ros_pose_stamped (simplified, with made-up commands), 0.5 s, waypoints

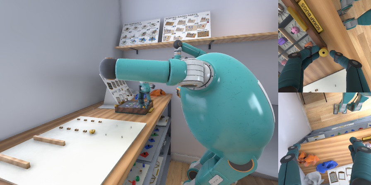R 291 -358 245, 0 0 -100, 0 100 0, 126, tips 0 -75 146, 12 74 147, -12 74 147. L 371 81 62, 2 0 -100, -90 44 -2, 27, tips 0 22 145, 12 -22 146, -12 -22 147. Base. Camera -43 822 299, 51 -84 -17, -86 -52 -3
right_pose: {position: {x: 0.2910, y: -0.3584, z: 0.2450}, orientation: {x: -0.001, y: -1.000, z: -0.001, w: 0.000}}
right_gripper: {position: 0.1261}
right_thumb: {thumb_x: 0.0000, thumb_y: -0.0749, thumb_z: 0.1456}
right_index: {index_x: 0.0115, index_y: 0.0736, index_z: 0.1467}
right_middle: {middle_x: -0.0115, middle_y: 0.0736, middle_z: 0.1467}
left_pose: {position: {x: 0.3710, y: 0.0813, z: 0.0617}, orientation: {x: -0.531, y: 0.847, z: -0.004, w: 0.011}}
left_gripper: {position: 0.0266}
left_thumb: {thumb_x: 0.0000, thumb_y: 0.0218, thumb_z: 0.1450}
left_index: {index_x: 0.0115, index_y: -0.0217, index_z: 0.1464}
left_middle: {middle_x: -0.0115, middle_y: -0.0220, middle_z: 0.1469}
base: {forward: 0.0000, left: 0.0000, turn_left: 0.000}

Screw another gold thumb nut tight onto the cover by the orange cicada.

right_pose: {position: {x: 0.2911, y: -0.3583, z: 0.2454}, orientation: {x: -0.001, y: -1.000, z: -0.001, w: 0.000}}
left_pose: {position: {x: 0.3716, y: 0.0793, z: 0.0615}, orientation: {x: -0.887, y: 0.462, z: 0.002, w: 0.009}}
left_gripper: {position: 0.0282}
left_thumb: {thumb_x: 0.0000, thumb_y: 0.0233, thumb_z: 0.1450}
left_index: {index_x: 0.0115, index_y: -0.0221, index_z: 0.1463}
left_middle: {middle_x: -0.0115, middle_y: -0.0223, middle_z: 0.1469}
base: {forward: -0.0001, left: 0.0000, turn_left: 0.000}
